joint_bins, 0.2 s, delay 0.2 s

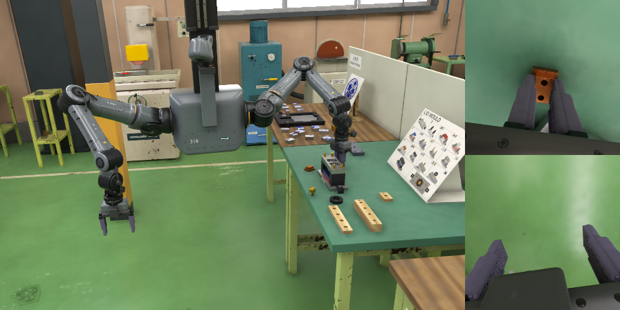R joints -36 127 8 124 -47 7 142, 363 -393 782, 0 0 -100, 0 -100 0, 94. L joints 51 140 -81 126 -58 14 9, 87 603 844, 1 0 -100, 96 29 0, 19. Torso joints 267. Base. Camera 1716 -105 1574, -93 11 -36, 14 99 -4

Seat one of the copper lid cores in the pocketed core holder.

128 128 128 128 128 128 128 255 129 136 145 130 114 141 127 0 128 128 128 128
